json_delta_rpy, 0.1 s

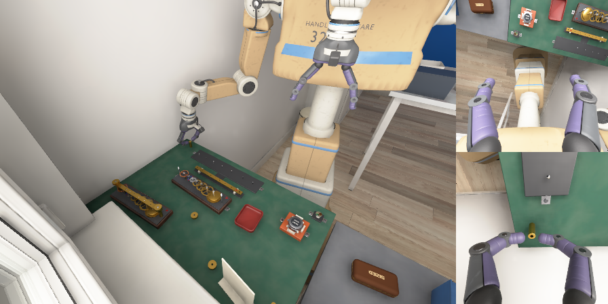R 203 -533 856, -6 -16 -98, 94 -34 -1, 20, tips 0 -19 130, 0 18 131. L 283 -29 1191, 0 0 -100, 0 -100 0, 126, tips 0 75 146, 0 -74 147. Base. Camera 853 -55 1448, -70 -31 -64, -38 92 -2

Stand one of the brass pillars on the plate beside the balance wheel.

{"right": {"grip": 0.14, "thumb": {"thumb_x": 0.0, "thumb_y": 3.2, "thumb_z": 0.0}, "index": {"index_x": 0.0, "index_y": -2.8, "index_z": 0.4}}}
